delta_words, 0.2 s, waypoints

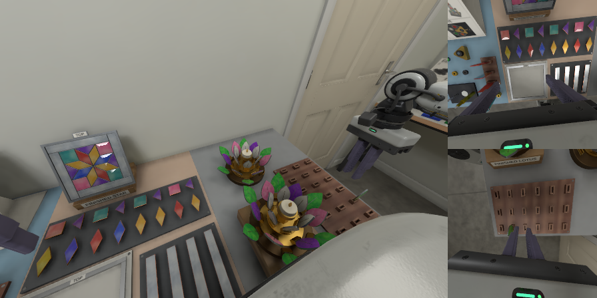R 408 365 308, 3 99 -10, -20 11 97, 20. L -366 260 47, 0 100 0, 90 0 45, 128. Base. Camera 479, 0 66 75, 100 0 0

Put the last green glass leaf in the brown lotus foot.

R right 26 down 8 near 28 tipaway 4 ccw 10 tipleft 2 L right 0 tipaway 0 B500500500
